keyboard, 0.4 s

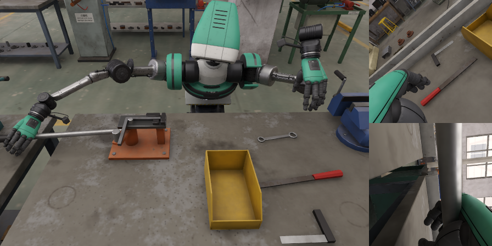R -650 663 638, -62 65 -45, 35 -29 -89, 22, tips 16 28 125, 21 65 125, 4 65 125, -12 65 122, -27 68 109. L 419 466 709, 0 100 -1, -2 1 100, 96, tips 15 12 123, 21 -106 124, 4 -106 125, -13 -107 122, -28 -104 102. Camera 707, 0 64 77, 100 0 0

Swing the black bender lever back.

R> x15
